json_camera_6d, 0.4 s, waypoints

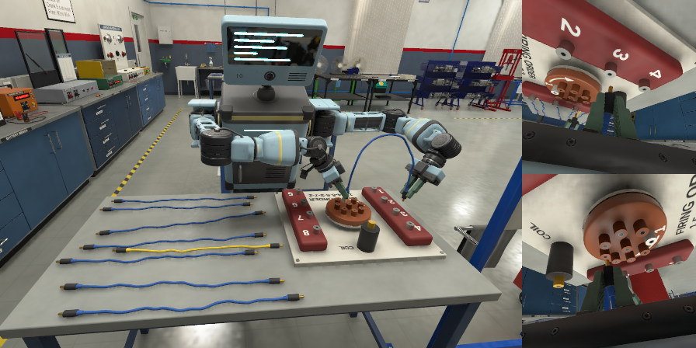R 292 66 919, 60 74 30, 8 -43 90, 15. L 521 69 938, -59 80 12, 39 41 -82, 14. Base. Camera 604, 3 -90 -44
{"right": {"position": [0.292, 0.066, 0.919], "rotation": [-0.799, 0.510, 0.317, 0.081, -0.432, 0.898], "gripper": 0.015}, "left": {"position": [0.521, 0.069, 0.938], "rotation": [0.708, 0.440, 0.553, 0.390, 0.410, -0.825], "gripper": 0.014}, "base": [0.000, 0.000, 0.000]}

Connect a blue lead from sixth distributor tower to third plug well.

{"right": {"position": [0.298, 0.079, 0.925], "rotation": [-0.800, 0.510, 0.316, 0.081, -0.429, 0.900], "gripper": 0.000}, "left": {"position": [0.514, 0.081, 0.942], "rotation": [0.709, 0.437, 0.553, 0.391, 0.408, -0.825], "gripper": 0.000}, "base": [0.000, 0.000, 0.000]}
